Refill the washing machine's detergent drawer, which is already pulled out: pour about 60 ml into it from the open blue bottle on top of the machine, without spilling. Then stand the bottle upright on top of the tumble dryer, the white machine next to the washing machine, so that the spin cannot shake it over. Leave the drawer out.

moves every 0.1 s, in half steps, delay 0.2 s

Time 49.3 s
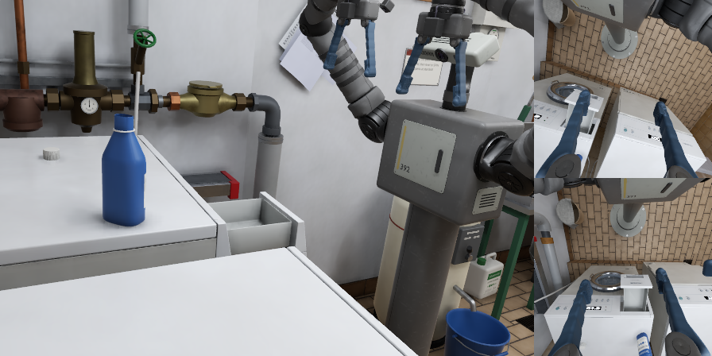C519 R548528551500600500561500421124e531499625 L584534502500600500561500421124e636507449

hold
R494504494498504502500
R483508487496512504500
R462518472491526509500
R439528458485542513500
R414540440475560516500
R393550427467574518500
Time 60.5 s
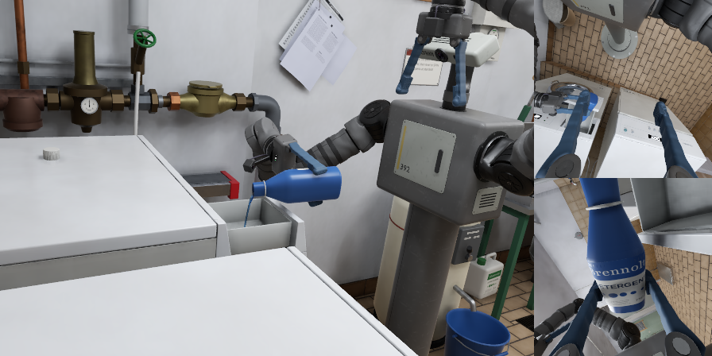C519 R533588503552521417506596528073e520626620 L584534502500600500561500421124e636507449

hold
hold
hold
R498496500500500496500
R498494500502500494500
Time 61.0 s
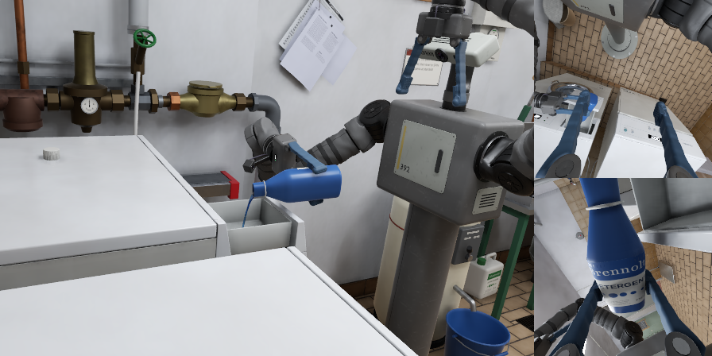C519 R533587503552521417507596528073e520626619 L584534502500600500561500421124e636507449

hold
hold
hold
hold
hold
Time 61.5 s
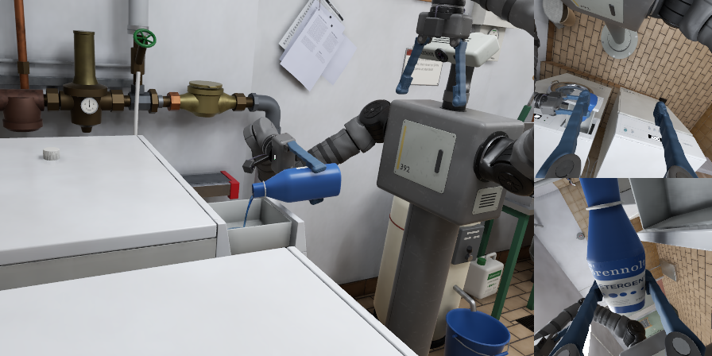C519 R532587503553520417509595529073e520626619 L584534502500600500561500421124e636507449

hold
hold
hold
hold
hold
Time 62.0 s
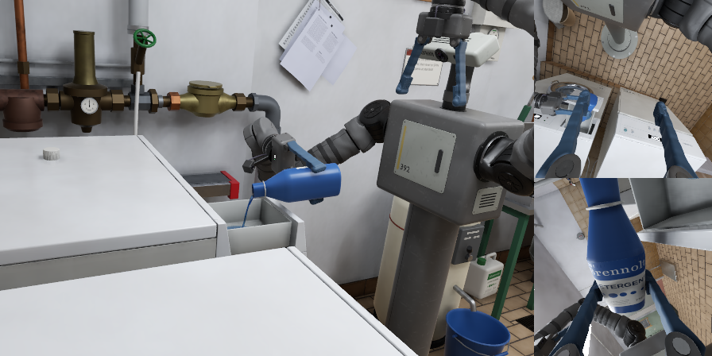C519 R532587503553520417509595529073e520626619 L584534502500600500561500421124e636507449

hold
hold
hold
hold
R500500500499500508500
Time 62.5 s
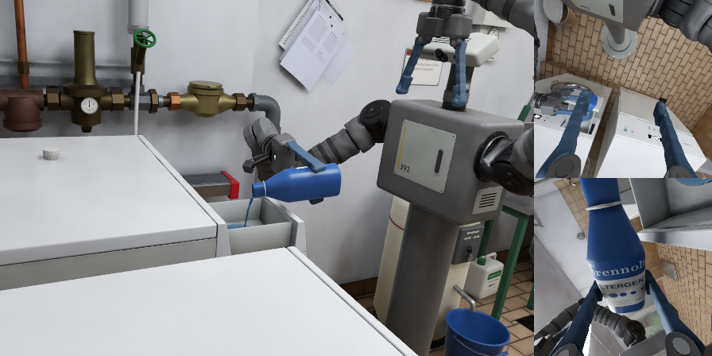C519 R532587503553520417509595529073e520626619 L584534502500600500561500421124e636507449

R500500500497500516500
R500498500494500530500
R500496500491500545500
R496496500488500557500
R488496499486500563500
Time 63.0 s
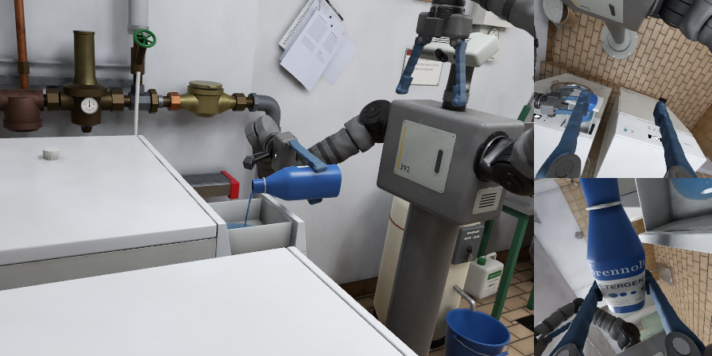C519 R532587503550524417497597526073e518624620 L584534502500600500561500421124e636507449

R480496495486500565500
R473496490486500565500
R470492472488500567500
R467488450488500567500e472454470
R467486420490502567500e472450442
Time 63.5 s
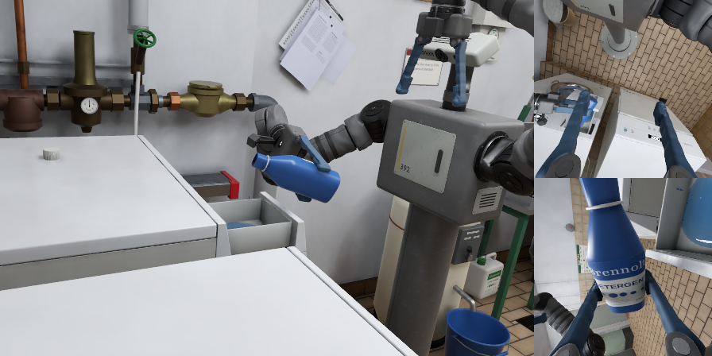C519 R529586502537535414456588517072e513616622 L584534502500600500561500421124e636507449

R465486396490504567500
R464486376492506567500
R463486366492508567500
R465486360492508565500
R464486358490508561500
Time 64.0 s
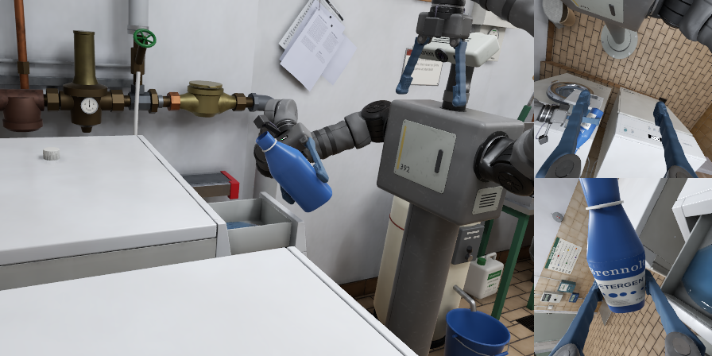C519 R522584482518542411422561514072e508605608 L584534502500600500561500421124e636507449

R464486356490508557500
R462486356491510553500
R464484354491510549500
R464484356493510545500
R464484356493510541500
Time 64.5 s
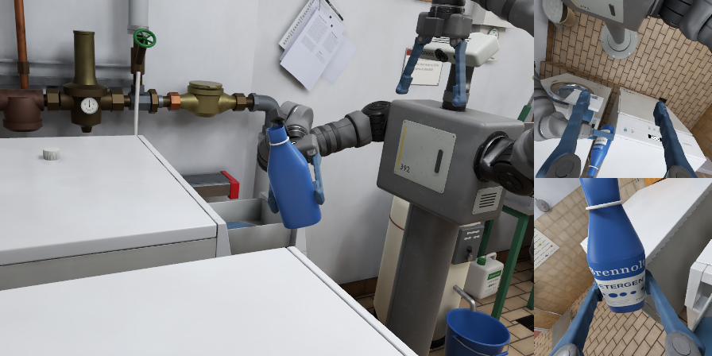C519 R515581454497540408406529515072e510596587 L584534502500600500561500421124e636507449

R464486356492510537500
R466486356494510530500
R466488356494510526500
R471494362495510520500e577426389
R471500372497510514500e581412396
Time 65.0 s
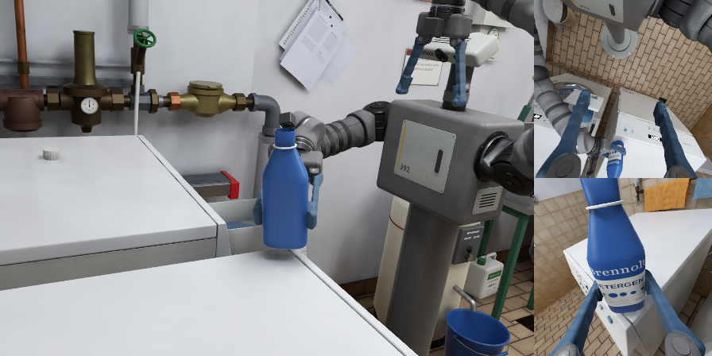C519 R508578426483534408402506520072e520587564 L584534502500600500561500421124e636507449

R475510399497508510500e573422417
R479522431
R487530463
R493536482
R497530492
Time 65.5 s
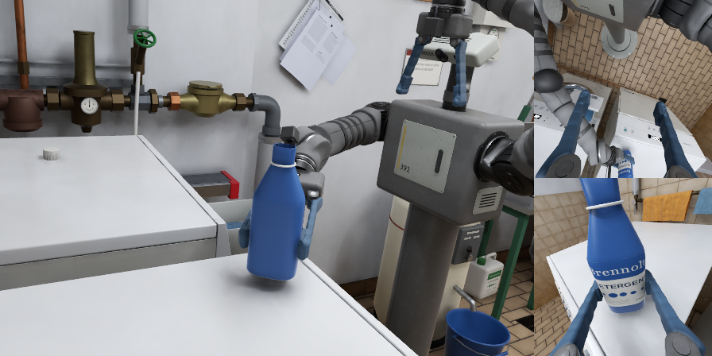C519 R504581407477531408403499524073e534575548 L584534502500600500561500421124e636507449

R500522496
R500512498
R500506500
hold
hold
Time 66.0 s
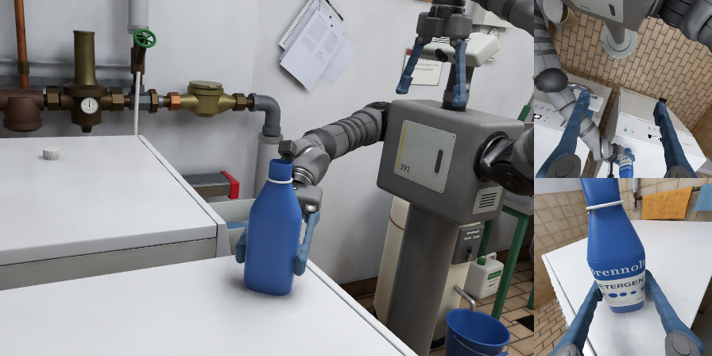C519 R503585406477531408403500524073e535576547 L584534502500600500561500421124e636507449

hold
hold
hold
hold
hold
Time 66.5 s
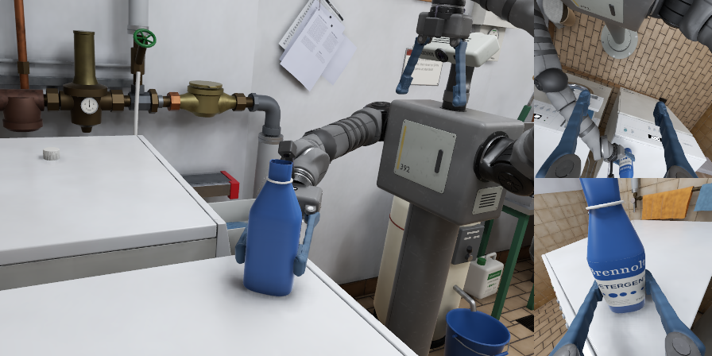C519 R503585406477531408403500524073e535576547 L584534502500600500561500421124e636507449

hold
hold
hold
R500502500500502500540
R500502500500502500540
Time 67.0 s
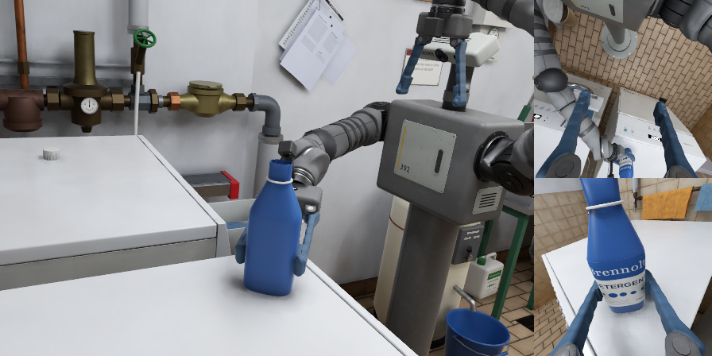C519 R503585406477531408403500524073e535576547 L584534502500600500561500421124e636507449

R500502500500502500540
R500500500500500500540
R500498500500500500518
hold
R500498502
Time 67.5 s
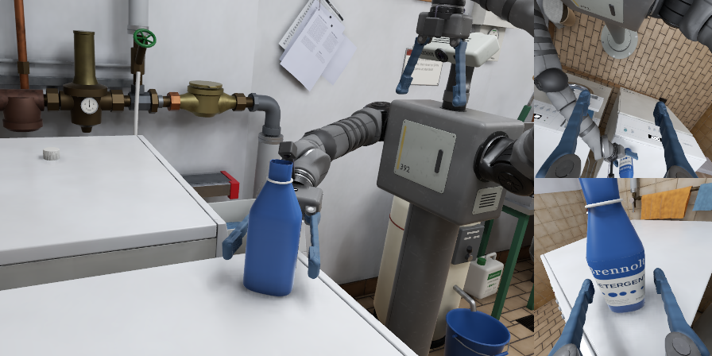C519 R503585406476531408403500525120e535577547 L584534502500600500561500421124e636507449

R503496512
R508492526
R513484547
R519478569
R524470591
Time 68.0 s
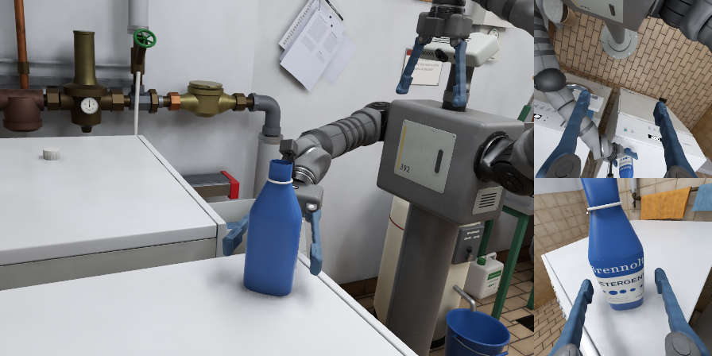C519 R504584409476531408403500525120e531578551 L584534502500600500561500421124e636507449

R527468602
R527468602
R524470593
R519478571
R513484551
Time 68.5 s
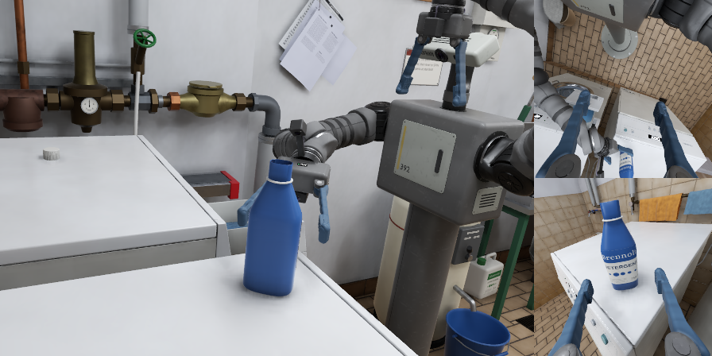C519 R509578427476531408403500526120e517581567 L584534502500600500561500421124e636507449

hold
hold
R502498504
hold
hold
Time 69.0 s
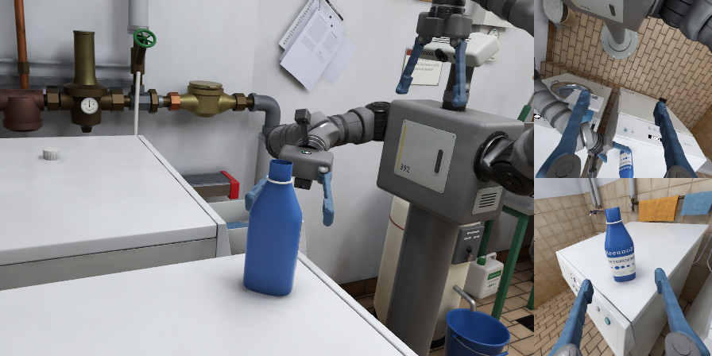C519 R510576434476531408403500525120e513581572 L584534502500600500561500421124e636507449

hold
hold
hold
hold
hold
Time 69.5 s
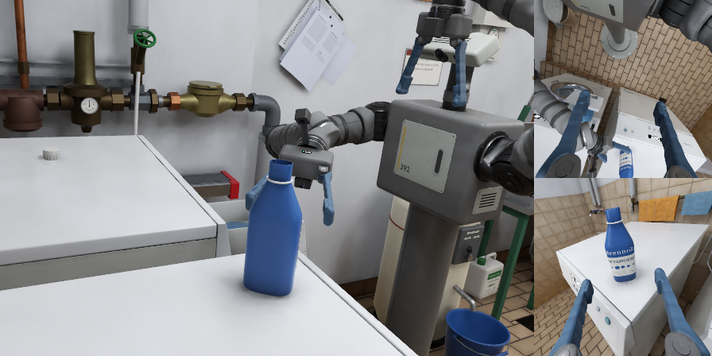C519 R510576434476531408403500525120e513581572 L584534502500600500561500421124e636507449

hold
hold
hold
hold
hold
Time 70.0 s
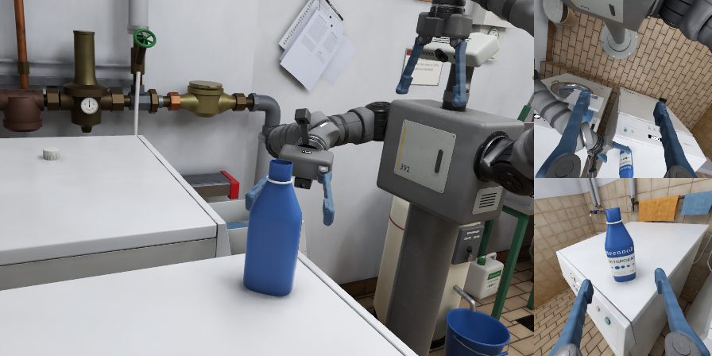C519 R510576434476531408403500525120e513581572 L584534502500600500561500421124e636507449

hold
hold
hold
hold
hold
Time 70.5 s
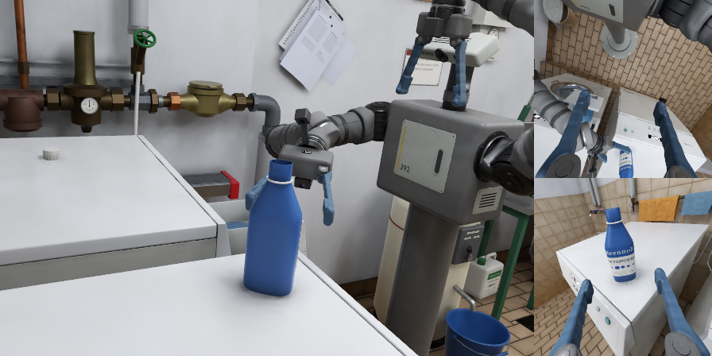C519 R510576434476531408403500525120e513581572 L584534502500600500561500421124e636507449

done
